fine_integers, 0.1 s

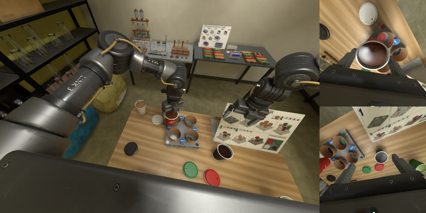R 451 -330 311, 0 0 -100, -21 -98 0, 106. L 496 -3 222, -1 0 -100, 52 -85 0, 88. Base. Camera 124 11 777, 60 9 -80, 15 -99 0
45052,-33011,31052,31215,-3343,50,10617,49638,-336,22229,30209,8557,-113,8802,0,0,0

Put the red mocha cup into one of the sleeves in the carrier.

45039,-33013,31062,31220,-3343,40,10617,52160,-2196,22311,30864,5757,18,7811,-11,-1,1
